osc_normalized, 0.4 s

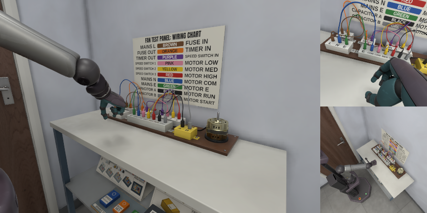R 480 -4 103, 6 42 -90, 99 -14 1, 12, tips 15 27 124, 15 66 125, 6 44 75, -10 40 66, -22 39 59. Base. Camera 107 -543 302, 77 59 -25, 60 -80 0

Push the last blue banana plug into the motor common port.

[0.000, -0.004, 0.001, -0.002, -0.002, -0.003, 0.74, 0.000, 0.000, 0.000, 0.000, 0.000, 0.000, 0.000, 0.000, 0.000, 0.000, 0.000, 0.000, 0.000, 0.000, 0.000, 0.000, 0.000, 0.000]
